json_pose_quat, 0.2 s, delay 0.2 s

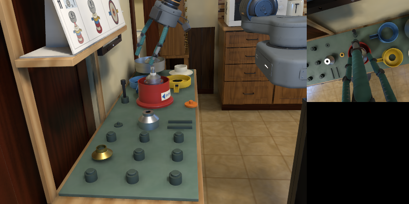R 538 -100 196, 44 0 -90, 45 -87 22, 67. Camera 374 932 434, 14 -92 -38, -99 -12 -6
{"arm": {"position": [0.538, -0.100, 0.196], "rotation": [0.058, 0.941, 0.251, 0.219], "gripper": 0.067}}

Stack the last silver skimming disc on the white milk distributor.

{"arm": {"position": [0.538, -0.101, 0.186], "rotation": [0.060, 0.941, 0.251, 0.218], "gripper": 0.056}}
